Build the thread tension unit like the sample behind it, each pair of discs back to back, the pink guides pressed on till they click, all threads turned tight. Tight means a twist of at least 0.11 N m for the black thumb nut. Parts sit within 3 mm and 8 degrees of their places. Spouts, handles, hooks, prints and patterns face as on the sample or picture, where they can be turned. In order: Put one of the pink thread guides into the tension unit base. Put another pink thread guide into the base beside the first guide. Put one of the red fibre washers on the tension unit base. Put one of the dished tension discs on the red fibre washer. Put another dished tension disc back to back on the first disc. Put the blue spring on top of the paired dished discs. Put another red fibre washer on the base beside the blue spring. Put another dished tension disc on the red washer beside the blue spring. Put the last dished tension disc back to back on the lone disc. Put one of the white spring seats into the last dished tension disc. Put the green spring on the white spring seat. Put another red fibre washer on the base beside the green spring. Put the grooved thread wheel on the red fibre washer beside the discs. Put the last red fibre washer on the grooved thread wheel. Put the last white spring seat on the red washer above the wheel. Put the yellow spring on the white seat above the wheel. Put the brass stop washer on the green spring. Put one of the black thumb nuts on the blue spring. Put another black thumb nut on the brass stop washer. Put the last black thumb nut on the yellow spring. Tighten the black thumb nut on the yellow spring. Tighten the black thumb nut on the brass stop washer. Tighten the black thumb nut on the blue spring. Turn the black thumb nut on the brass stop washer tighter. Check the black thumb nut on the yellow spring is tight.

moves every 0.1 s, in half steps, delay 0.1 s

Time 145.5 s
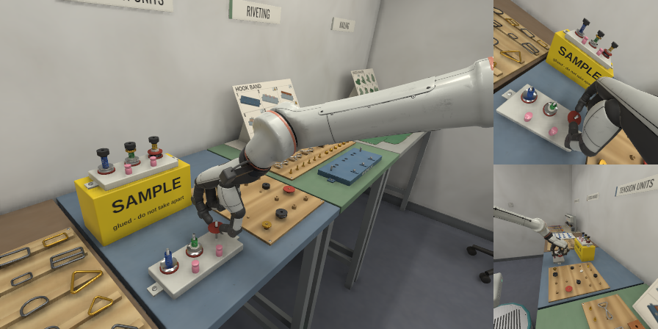C525 R484601373499600495425502566016t524540655i525590657m509564589r486560580l469560573e595505303

R500524500
R500518500
R503510500
hold
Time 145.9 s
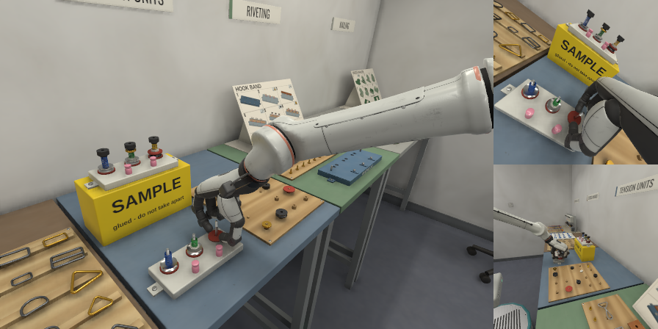C525 R484607373499600495425502566016t524540655i525590657m509564589r486560580l469560573e594505304

hold
hold
hold
hold
hold
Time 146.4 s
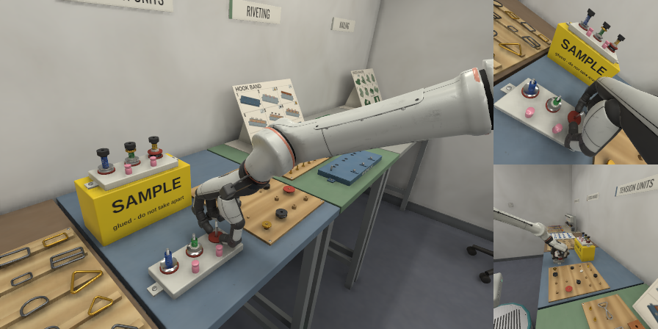C525 R485607373498600495425502566016t524540655i525590657m509564589r486560580l469560573e594505304

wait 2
Rt500503499i500498499
Rt500501500i500499500
Rt500499500i500501500
Rt500498500i500502500
Rt500497500i500503500
